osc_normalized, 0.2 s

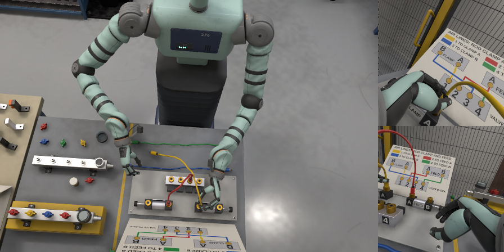R 515 -191 927, 25 53 -81, 97 -20 17, 21, tips 13 23 104, 18 56 106, 3 56 105. L 642 65 938, 62 -75 -24, -76 -64 6, 9, tips 16 -28 104, 18 -47 105, 3 -52 105. Base. Camera 859 -43 2120, -42 4 -91, -5 100 6

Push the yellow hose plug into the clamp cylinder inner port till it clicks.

[0.000, 0.000, 0.000, 0.000, 0.000, 0.000, 0.48, 0.000, 0.000, 0.000, 0.000, 0.000, 0.000, 0.000, 0.000, 0.000, -0.011, 0.015, 0.018, 0.000, 0.000, 0.000, 0.45, -0.005, 0.031, 0.000, -0.002, -0.030, 0.003, -0.001, -0.012, 0.000, 0.000, 0.000, 0.000]
